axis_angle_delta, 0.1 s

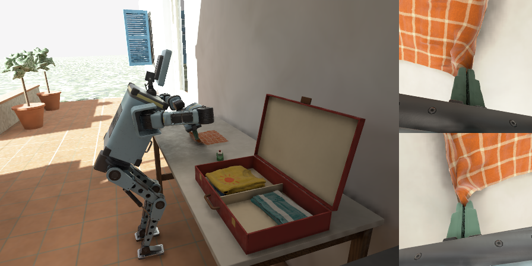R 419 -73 873, 28 0 -96, 96 1 28, 2. L 416 178 874, 27 -1 -96, -96 0 -27, 2. Base. Camera -104 -1738 1480, 30 90 -31, 95 -32 -3

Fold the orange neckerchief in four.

right position: 1.7 0.2 1.1; rotation: 0.00 1.00 0.00 1.1; gripper: 0.1
left position: 1.7 0.2 1.1; rotation: 0.00 1.00 0.00 1.1; gripper: 0.0
base: 0.0 0.0 0.0
